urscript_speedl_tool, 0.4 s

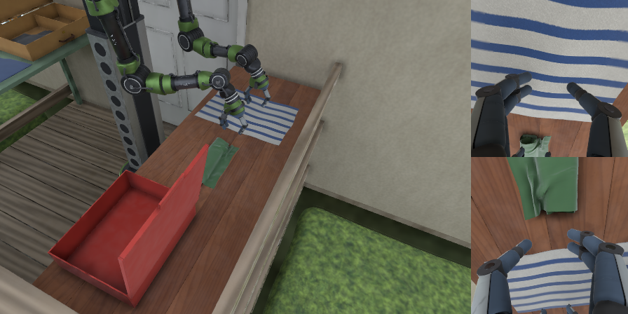R 20 897 1004, -3 100 1, -87 -3 49, 56, tips 0 -37 146, 12 36 147, -12 36 147. L 131 897 1198, -2 100 2, 91 3 -42, 55, tips 0 37 146, 12 -36 147, -12 -35 147. Base. Camera 973, 3 73 68, 100 -4 0

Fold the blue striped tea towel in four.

speedl(in_tool([-0.002, 0.001, 0.000, 0.00, 0.00, 0.00]), a=5) # right
rq_move(142) # right
set_thumb([0.000, 0.000, 0.000]) # right
set_index([0.000, 0.000, 0.000]) # right
set_middle([0.000, 0.000, 0.000]) # right
speedl(in_tool([0.002, 0.000, 0.000, 0.00, 0.00, 0.00]), a=5) # left
rq_move(143) # left
set_thumb([0.000, 0.000, 0.000]) # left
set_index([0.000, 0.000, 0.000]) # left
set_middle([0.000, 0.000, 0.000]) # left
set_base([-0.070, 0.181, 0.101])
